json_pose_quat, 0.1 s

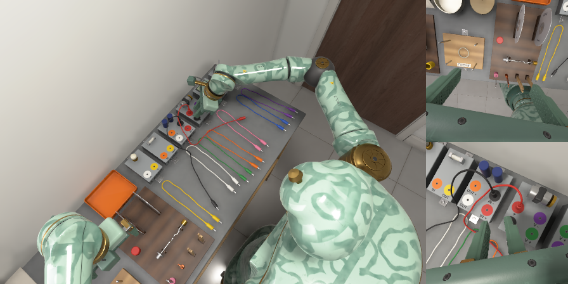R 636 -163 116, 33 33 -88, 72 -70 1, 24. L 416 329 314, 0 0 -100, 0 -100 0, 110. Base. Camera 215 219 974, 30 -34 -89, -74 -67 0
{"right": {"position": [0.636, -0.163, 0.116], "rotation": [0.091, -0.893, -0.380, -0.224], "gripper": 0.024}, "left": {"position": [0.416, 0.329, 0.314], "rotation": [0.000, 1.000, 0.001, 0.000], "gripper": 0.110}, "base": [0.000, 0.000, 0.000]}

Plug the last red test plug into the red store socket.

{"right": {"position": [0.609, -0.194, 0.129], "rotation": [0.057, -0.899, -0.415, -0.126]}, "left": {"position": [0.416, 0.328, 0.314], "rotation": [0.000, 1.000, 0.001, 0.001]}}
